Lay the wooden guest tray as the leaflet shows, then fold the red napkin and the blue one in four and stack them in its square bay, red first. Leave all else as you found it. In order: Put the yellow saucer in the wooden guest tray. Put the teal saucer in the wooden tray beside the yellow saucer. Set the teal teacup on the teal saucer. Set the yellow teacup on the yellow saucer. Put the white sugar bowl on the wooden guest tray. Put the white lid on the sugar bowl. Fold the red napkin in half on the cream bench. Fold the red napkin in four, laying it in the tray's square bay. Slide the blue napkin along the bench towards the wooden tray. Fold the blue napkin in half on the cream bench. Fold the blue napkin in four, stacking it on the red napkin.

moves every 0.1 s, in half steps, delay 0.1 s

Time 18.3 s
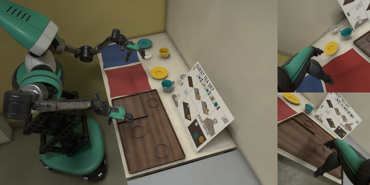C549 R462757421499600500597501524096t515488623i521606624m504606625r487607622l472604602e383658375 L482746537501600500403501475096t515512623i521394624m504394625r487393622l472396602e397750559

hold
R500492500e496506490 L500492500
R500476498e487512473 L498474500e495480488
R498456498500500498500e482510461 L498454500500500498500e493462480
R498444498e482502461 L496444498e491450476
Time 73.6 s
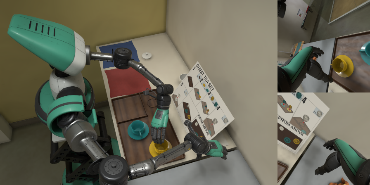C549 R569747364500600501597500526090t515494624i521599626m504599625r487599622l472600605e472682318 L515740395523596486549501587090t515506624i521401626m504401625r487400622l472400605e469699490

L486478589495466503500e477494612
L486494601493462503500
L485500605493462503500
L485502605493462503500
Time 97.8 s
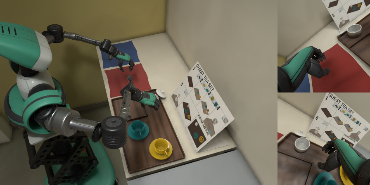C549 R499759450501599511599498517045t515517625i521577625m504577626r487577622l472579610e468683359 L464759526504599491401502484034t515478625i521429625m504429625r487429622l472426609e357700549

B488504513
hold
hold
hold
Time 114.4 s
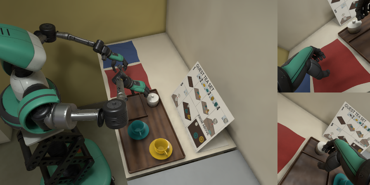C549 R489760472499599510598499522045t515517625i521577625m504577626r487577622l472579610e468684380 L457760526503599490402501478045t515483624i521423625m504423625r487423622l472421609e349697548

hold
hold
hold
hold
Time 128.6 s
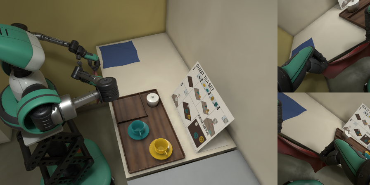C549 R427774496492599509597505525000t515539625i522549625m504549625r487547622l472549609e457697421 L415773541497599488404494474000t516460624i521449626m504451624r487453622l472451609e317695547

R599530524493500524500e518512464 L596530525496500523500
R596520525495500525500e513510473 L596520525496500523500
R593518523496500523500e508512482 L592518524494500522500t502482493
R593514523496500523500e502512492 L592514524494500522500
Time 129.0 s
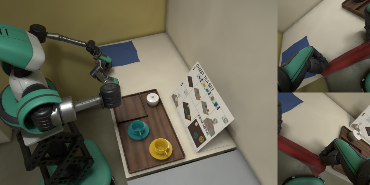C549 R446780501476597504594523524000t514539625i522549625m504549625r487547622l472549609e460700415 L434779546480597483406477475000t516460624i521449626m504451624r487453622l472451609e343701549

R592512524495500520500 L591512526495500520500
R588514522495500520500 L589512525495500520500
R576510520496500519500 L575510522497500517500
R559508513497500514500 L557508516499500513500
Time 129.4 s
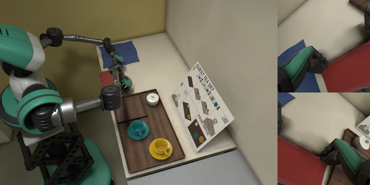C549 R461782505463593501590536524000t514539625i522549625m504549625r487547622l472549609e458702417 L449782550468592480410463477000t516460624i521448626m504451625r487453622l472451609e363704543

R533504507 L531504511501498507500
L511502504
R499498502
hold
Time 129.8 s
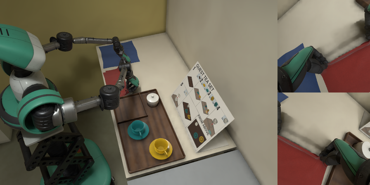C549 R469784507456590499588543523000t514539625i522549625m504549625r487547622l472549609e456705420 L457783552462590478413457477000t516460624i521448626m504451625r487453622l472451609e376706536

hold
hold
hold
L499500502
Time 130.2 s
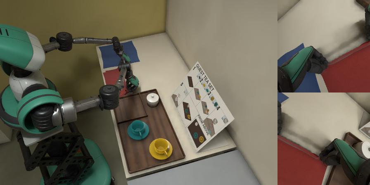C549 R469784507457590499588542523000t514539625i522549625m504549625r487547622l472549609e456705420 L457783552462590479413458476000t516460624i521448626m504451625r487453622l472451609e376706536

hold
hold
hold
Rt503519492i498491496m500497498r500503501l499503501 Lt501486494i499510496m500501499r500497500l499497501
Rt501501498i499508501m500511501r500512502l497513502 Lt500502499i500494500m500487501r499485502l497485503
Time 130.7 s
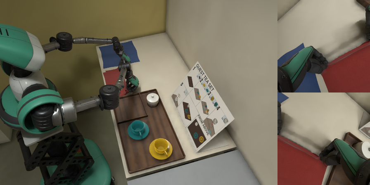C549 R469783507457590499588542523000t514539625i522549625m504549625r487547622l472549609e456705420 L457783552462590479413458476000t516460624i521448626m504451625r487453622l472451609e376706536

Rt501480500i499525502m500525502r499527502l498526502 L500498500t499521501i500477501m500472502r498470501l498472502
R502500501t501471500i500529500m501527501r500528500l500527500 Lt500529501i499474500m500470501r499471500l501472499
Ri499524499m501517499r501518499 Li499481499r501481498l502482498
R501502498i499515498m500511499l502510498 L500504500i500486499m500487500r502490499l502491498
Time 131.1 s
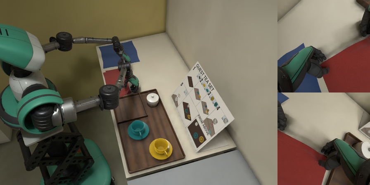C549 R469783507457590500588542523044t515516625i522575626m504574625r487575623l471578611e456705420 L457782552462590479412458476045t515484624i521425626m504424625r486423622l471420610e376706536

Rt500496500i499511499m500511500r501508499l502506499 Li500489499m500491500r502492499l501495499
Ri499510499m500510500r500509498 Li500490499m500491500r501493499
Rm500510500r500509498 Li500490499m500491500r501493499
Ri500507500r500507499 Lm500492501r500495500
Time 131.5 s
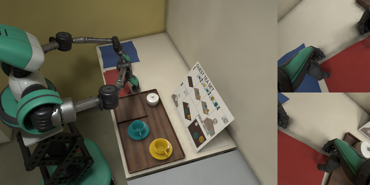C549 R469782507457591500588541523054t515512625i520581625m504580624r488582621l472584610e456704420 L457782552463590479412458476054t515489624i521420625m504419624r488418621l472416609e376705536

R504508500500500500500m500508501 L502508501500502500500
R508508502500500496500r500503501 L506508501500502496500m500494502
R514506503502500488500r500501501 L511508504502500488500i501495501
R520506505506500478500 L519508506505500480500r499499501e474498513
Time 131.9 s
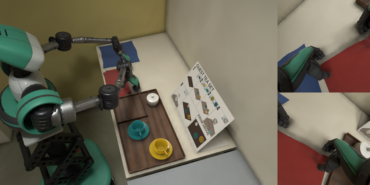C549 R470782507460592500589539523057t515512625i520584625m504583624r488586621l472584610e456704420 L458782553465592480411461476057t515489624i521416624m504418624r488415621l472416609e375705536

R527506506507500472500i501502501m499504502r500499501 L523508508507500472500m500494502r499500501e470500517
R528504507509500468500i501500501r500497500 L528506507508500465500i500498501m500495502r499502500
R530502508510500466500i500496501r500497500e502488501 L528504507508500465500i500502500r500503500
R528498507510500466500i500495500m500501501r500497500e502488501 L528500507509500468500i500505500r500503500
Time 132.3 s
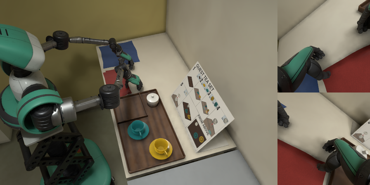C549 R477783509482598506596516525060t515512625i521586626m503587626r488584621l472584610e457702419 L465782554487598486405484475060t515489624i521413626m504414626r487416621l472416609e368706540

R522484506507500472500m500498500e502484504 L522486506507500472500m500499500
R514466503505500480500m501495499 L514466503505500480500i500503500m500504499
R505462503502496488500i500499500 L501462510504500489500m500505499
R495476504501488494500 L488478521505500496500m500504499
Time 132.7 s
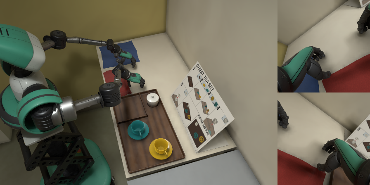C549 R480779510497599510597501526057t515512625i521582625m504584626r488582622l472584610e458699419 L468778556501599489403499474057t515489624i521418625m504415626r487418622l472416609e364706542

R485494506499480497500m500499500 L471502534505502498500
R480502511499472497500 L460512551508504502500
R474502513499466497500 L451514558510504503500
R472500514499462497500 L449512561510502503500e471496511
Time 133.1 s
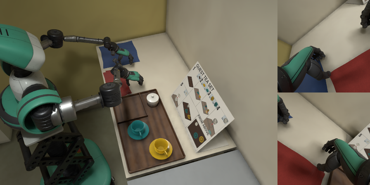C549 R478778512498600509592498540056t515512625i521582626m504582625r488582622l472584610e459698418 L462779564501600494403500476056t515489624i521418625m504418625r487418622l472416609e360705544

R473500512499462497500 L457510552508502502500e477496508
R474500513499462497500 L468506540506502501500e484498505
R474500513499462497500 L480504523
R472502514499462497500 L490504510
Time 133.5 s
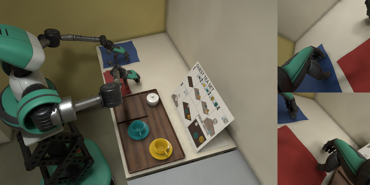C549 R472778515497600508578497563056t515512625i521582626m504582625r488582622l472584610e460697416 L454780573500600499403500477056t515489624i521418625m504418625r487418622l472416609e355705546

R472502514501462498500e502492501
R472500514501462498500
R472500514499462497500
R472500514499462497500 L500498500
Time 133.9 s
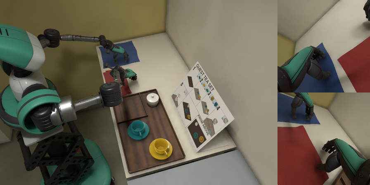C549 R466778517497600506558497581056t515512625i521582626m504582625r488582622l472584610e460696416 L454781574500600499403500477056t515489624i521418625m504418625r487418622l472416609e354705546

R473500515499464497500
R474500513499464497500
R473502512499462497500
R473502512499462497500
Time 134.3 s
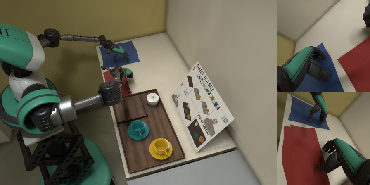C549 R461779520498600505535497594056t515512625i521582626m504582625r488582622l472584610e459695417 L454781574500600499403500477056t515489624i521418625m504418625r487418622l472416609e354705546

R472500514499462497500
R473500515499462497500e491504516
R473500515499462497500
R473502512499462497500
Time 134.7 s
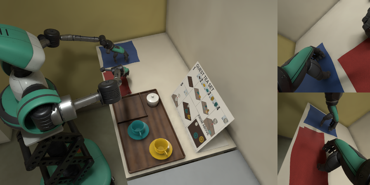C549 R455779523498600503509497600056t515512625i521582626m504582625r488582622l472584610e458696420 L454781574500600500403500477056t515489624i521418625m504418625r487418622l472416609e354705546

R473502512499462497500
R475502511499464497500
R478502511499468497500
R483500506499476497500
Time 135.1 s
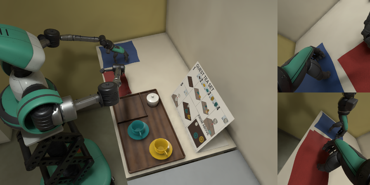C549 R449779526499600502481498598056t515512625i521582626m504582625r488582622l472584610e455703422 L454781574500600500403500477056t515489624i521418625m504418625r487418622l472416609e354705546

R489500503501486498500
R496500502501494498500
hold
hold
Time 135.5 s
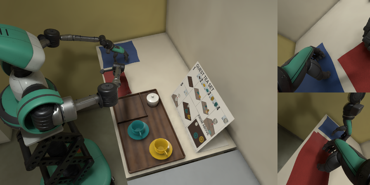C549 R448779526500600502475498597056t515512625i521582626m504582625r488582622l472584610e454704423 L454781574500600499403500477056t515489624i521418625m504418625r487418622l472416609e354705546

R498498499
hold
hold
R497500494500492500500
R493500492500484500500
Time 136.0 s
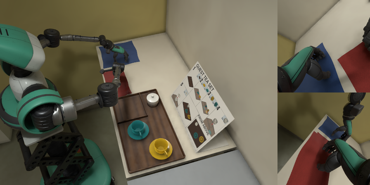C549 R448779526500600502474498597056t515512625i521582626m504582625r488582622l472584610e454704423 L454781574500600499403500477056t515489624i521418625m504418625r487418622l472416609e354705546

R492500491500482500500
R494500490500484500500
R495498493
R498500496500496500500
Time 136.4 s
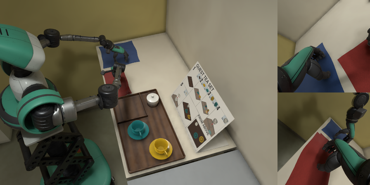C549 R447779525500600502464498593056t515512625i521582626m504582625r488582622l472584610e454706422 L454781574500600499403500477056t515489624i521418625m504418625r487418622l472416609e354705546

hold
hold
hold
R498508499
R498524499
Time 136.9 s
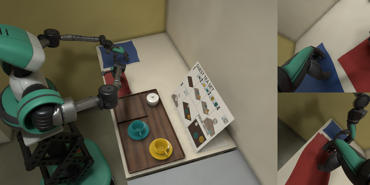C549 R446779524500600502462498593056t515512625i521582626m504582625r488582622l472584610e454706422 L454781574500600499403500477056t515489624i521418625m504418625r487418622l472416609e354705546

R500534500
R502532501
R500524500
R500516500
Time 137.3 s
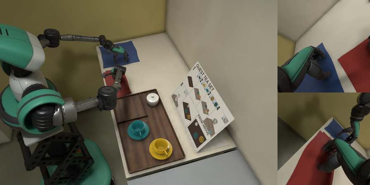C549 R446785524499600502463498593056t515511625i521582626m504582625r488582622l472584610e452710423 L454781574500600499403500477056t515489624i521418625m504418625r487418622l472416609e354705546

R499514497
hold
R501510498497500501500t500502500
hold
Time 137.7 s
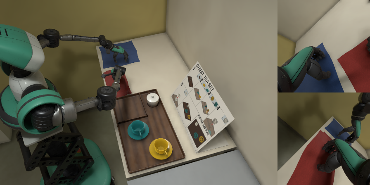C549 R446785524500600502463498593056t514511624i521582626m504582625r488582622l472584610e452710423 L454781574500600500403500477056t515489624i521418625m504418625r487418622l472416609e354705546

R501508498t501502500
R501508498500500500500
hold
R499508497498498499500
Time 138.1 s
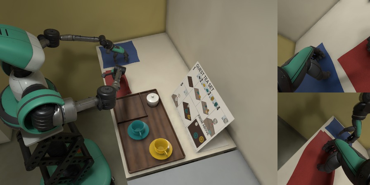C549 R446785524500600500463500593056t515511624i521582626m504582625r488582622l472584610e451710424 L454781574500600500403500477056t515489624i521418625m504418625r487418622l472416609e354705546

hold
Rt501503500
hold
hold
Rt500506500i500495500m500495500r500495500l500497500
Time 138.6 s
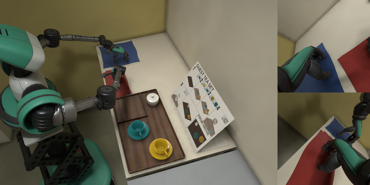C549 R446785524501600500462500592055t515512624i521582626m504582625r488582622l472584610e451710424 L454781574500600500403500477056t515489624i521418625m504418625r487418622l472416609e354705546

hold
Ri500495500m500495500r500495500l500497500
Rt500504500i500495500m500495500r500495500l500497500
Rt500504500i500495500m500495500r500495500l500497500
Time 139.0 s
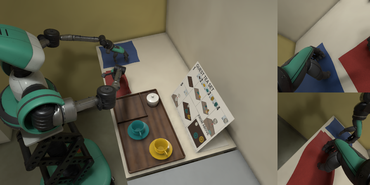C549 R446785524501600500462500592048t515515624i521578626m504577625r488577622l472580610e451710424 L454781574500600500403500477056t515489624i521418625m504418625r487418622l472416609e354705546

R501510498t500504500i500495500m500495500r500495500l500497500
Rt500505500i500494500m500495500r500495500l500497500
Ri500494500m500495500r499495500l500497500
R499508497t500505500i500494500m500495500r499495500l500496500
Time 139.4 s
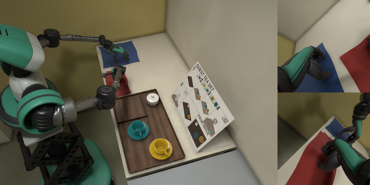C549 R446785524500600500462500592039t515518624i521572626m504571625r488570622l472576610e451710424 L454781574500600500403500477056t515489624i521418625m504418625r487418622l472416609e354705546

Rt500505500i500494500m500495500r500495500
Rt500505500i500494500m500495500r500495500l500496500
Rt500505500i500494500m500495500r500495500l500496500
Rt500506500i500494500m500495500r500495500l500496500
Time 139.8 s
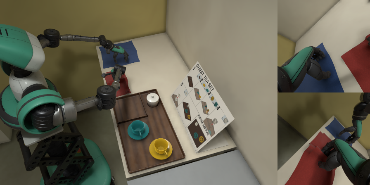C549 R446785524500600500462500592028t514522625i521565626m504564625r487563622l472571610e451710424 L454781574500600500403500477056t515489624i521418625m504418625r487418622l472416609e354705546

Rt501506500i500494500m500495500r500495500l500495500
Rt501506500i500494500m500495500r500495500l500495500
Rt501507500i500494500m500495500r500495500l500494500
Rt500507500i500493500m500495500r500495500l500494500
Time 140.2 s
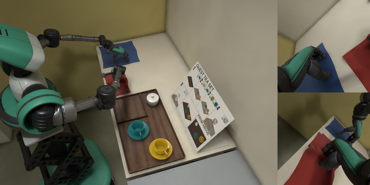C549 R446785524500600500462500592018t515526625i521560626m504559625r487558622l472566610e451710424 L454781574500600500403500477056t515489624i521418625m504418625r487418622l472416609e354705546

Rt500507500i500493500m500495500r500495500l500494500
Rt500507500i500492499m500495500r500494500l501494500
Rt500508500i500492498m500495500r500494500l501494500
Rt500508499m500494500r500495500l500494499
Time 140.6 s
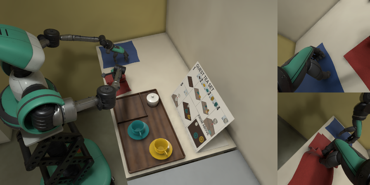C549 R446785524500600500462500593005t515532625i521551626m504553626r487551622l472558610e451710424 L454781574500600500403500477056t515489624i521418625m504418625r487418622l472416609e354705546

Rt500502499m500494500l500494499
Rt501512497i499494498m500498499l500494500
R501508498t502520494i499490496m500497497
R501508498497500501500t502527491i498488495m500496497
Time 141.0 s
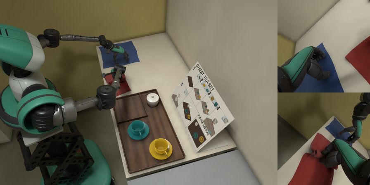C549 R446785524501600499462501592000t515534625i521549625m504549626r487547622l472551609e451710424 L454781574500600500403500477056t515489624i521418625m504418625r487418622l472416609e354705546

hold
hold
R501508498
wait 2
R500494500
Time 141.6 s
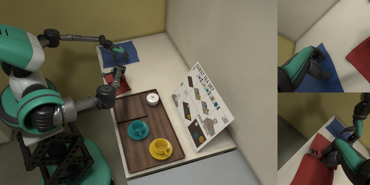C549 R446785524500600498462502593000t513535625i517550625m503549625r487547622l472549609e451710425 L454781574500600500403500477056t515489624i521418625m504418625r487418622l472416609e354705546

R501484498
R501470498
R501462498
R498462499
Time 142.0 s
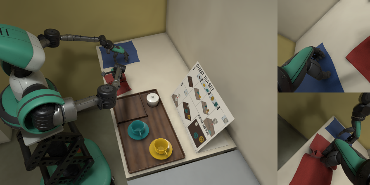C549 R446782524500600498462502592000t513536625i517550625m503550625r487547622l472549609e453707423 L454781574500600499403500477056t515489624i521418625m504418625r487418622l472416609e354705546

R498470499
R498482499
hold
hold
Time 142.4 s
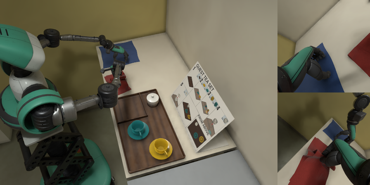C549 R446777524500600498462502593000t513536625i517550625m503550625r487547622l472549609e454705423 L454781574500600499403500477056t515489624i521418625m504418625r487418622l472416609e354705546

hold
R502478497500504500500
R503452490502508501500
R509422484503512499500e531444469
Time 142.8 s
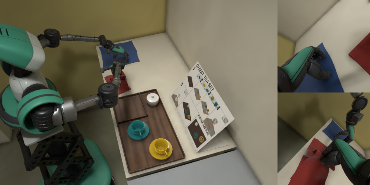C549 R447772523500600499465501593000t513536625i517550625m503550625r487547622l472549609e456702421 L454781574500600499403500477056t515489624i521418625m504418625r487418622l472416609e354705546

R510410474503514499500e534434460
R522414453502514501500e536436440
R534432432502510501500e536452424
R545464413500506500500e533472409
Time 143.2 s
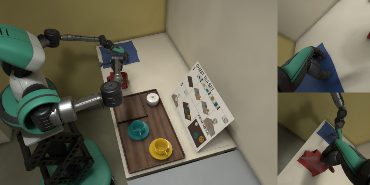C549 R450758517500600500473500596000t513536625i517550625m503550625r487547622l472549609e461693414 L454781574500600499403500477056t515489624i521418625m504418625r487418622l472416609e354705546

R550492404e527492403
R549510401e521504406
R546514402e514506407
R537518402e507508410
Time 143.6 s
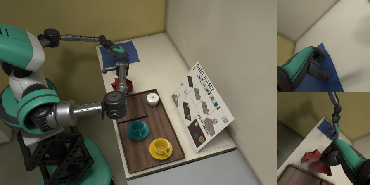C549 R460756495501600501474500597000t513536625i517550625m503550625r487547622l472549609e468689390 L454781574500600499403500477056t515489624i521418625m504418625r487418622l472416609e354705546

R532518403e501508409
R527528407499500502500e495512415
R525536411503500502500e491516419
R522546421510500503500
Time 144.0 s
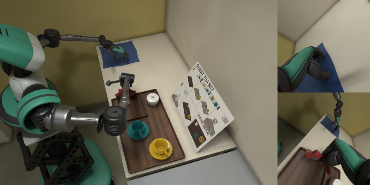C549 R465760479500600501474499597000t513536625i517550625m503550625r487547622l472549609e468691376 L454781574500600499403500477056t515489624i521418625m504418625r487418622l472416609e354705546

R520554428516500504500
R518562436520500505500
R517564441520500505500
R515558444518500505500
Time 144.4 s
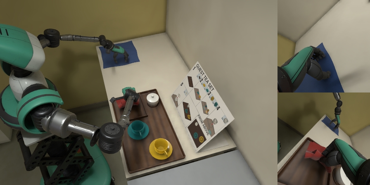C549 R469771465497599513474487596000t513536625i517550625m503550625r487547622l472549609e464697361 L454781574500600499403500477056t515489624i521418625m504418625r487418622l472416609e354705546

R514548451516500504500
R512540459512500502500
R511532465511500501500
R505518480
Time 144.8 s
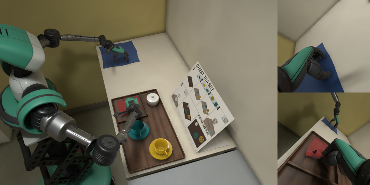C549 R472781456494597523475476594000t513536625i517550625m503550625r487547622l472549609e459705351 L454781574500600499403500477056t515489624i521418625m504418625r487418622l472416609e354705546

hold
R500500500
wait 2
Rt504521493i503488496m501497498r500503500l499502500
Rt503505497i504501500m501509500r500511501l497513502
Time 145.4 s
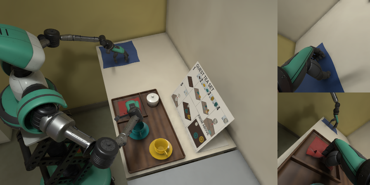C549 R472782454494597525475474593000t513536625i517550625m503550625r487547622l472549609e457707350 L454781574500600499403500477056t515489624i521418625m504418625r487418622l472416609e354705546

R499498497497500501500t501488499i502518501m500520500r498528502l499525501
R500498496492500498500t500481499i500527501m500524501r499528501l501523500
R501498494481500496500t500480500m500517500r501518499
R499496493472500493500t500490500i500513498m500509499r502506498l502507498e519464520
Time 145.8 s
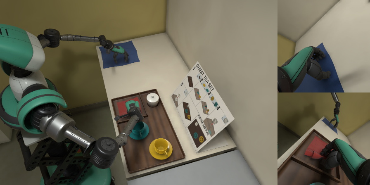C549 R472782454494597523475476594024t515527624i521564627m504568626r486571624l471571611e457706350 L454781574500600499403500477056t515489624i521418625m504418625r487418622l472416609e354705546

R501482489465500492500l501505499
R504470484462500490500m500502500
R505476482462500490500
R504490481466500490500
